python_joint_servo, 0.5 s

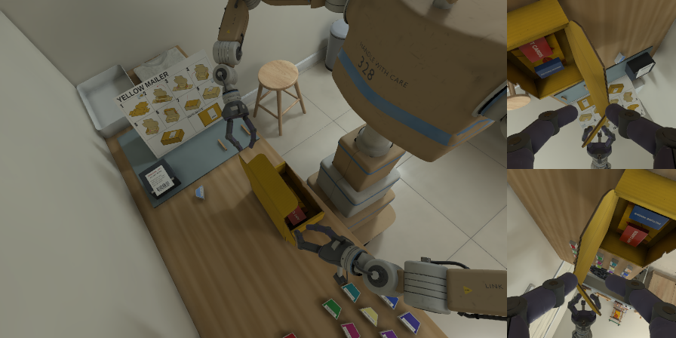R joints 91 52 -122 97 -9 23 -51, 450 -167 237, 21 80 -57, -92 -4 -40, 26, tips 0 -22 146, 0 21 146. L joints 84 56 -110 99 -17 20 -54, 445 172 237, 23 -79 -57, 92 -2 40, 26, tips 0 22 146, 0 -21 147. Torso joints 618. Base. Camera 588 302 950, -14 -46 -88, -87 49 -11
right.servo_j([1.594, 0.906, -2.125, 1.689, -0.158, 0.408, -0.883])
right.gripper.move(0.026)
right.move_thumb(0.000, -0.022, 0.146)
right.move_index(0.000, 0.021, 0.146)
left.servo_j([1.468, 0.970, -1.913, 1.726, -0.305, 0.355, -0.946])
left.gripper.move(0.026)
left.move_thumb(0.000, 0.022, 0.146)
left.move_index(0.000, -0.021, 0.147)
torso.move(0.618)
base.move(0.000, 0.000, 0.000)

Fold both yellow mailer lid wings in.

right.servo_j([1.698, 0.673, -2.147, 1.367, -0.509, 0.648, -0.570])
right.move_index(0.000, 0.022, 0.146)
left.servo_j([1.611, 0.730, -1.948, 1.381, -0.692, 0.579, -0.663])
